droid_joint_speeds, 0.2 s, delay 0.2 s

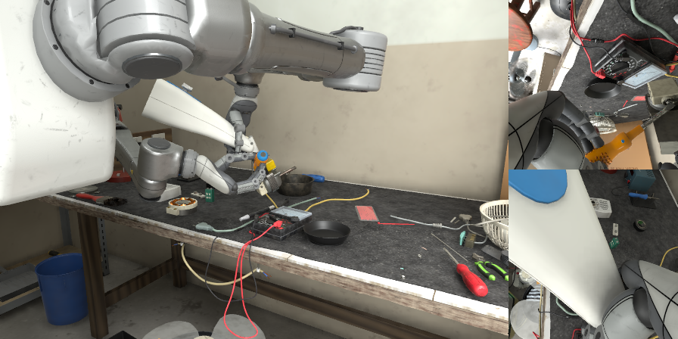R joints 78 37 -67 105 86 -83 30, 575 -15 217, -35 -32 -88, 50 73 -46, 5, tips 17 42 131, 25 66 133, 6 60 131, -11 67 129. L joints 64 34 -104 119 -35 -58 -44, 533 -99 202, 82 -47 32, 0 56 83, 18, tips 15 -31 134, 24 -63 135, 7 -67 134, -11 -65 131. Torso joints 675. Camera -220 -582 389, 82 53 -22, 54 -84 -1

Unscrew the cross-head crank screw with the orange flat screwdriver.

[0.00, 0.00, 0.00, 0.00, 0.00, 0.00, 0.00, 1.00, 0.000, 0.000, 0.000, 0.000, 0.000, 0.000, 0.000, 0.000, 0.000, 0.000, 0.000, 0.000, 0.00, 0.00, 0.00, -0.01, -0.01, 0.01, 0.00, 0.97, 0.000, 0.000, 0.000, 0.000, 0.000, 0.000, 0.000, 0.000, 0.000, 0.000, 0.000, 0.000, 0.000]
